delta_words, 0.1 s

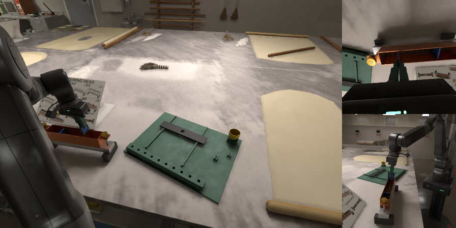R -390 490 562, 2 99 11, -98 0 19, 3. Base. Camera 677, 0 61 79, 100 0 0

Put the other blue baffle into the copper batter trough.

R left 2 down 3 close 3 B500500500
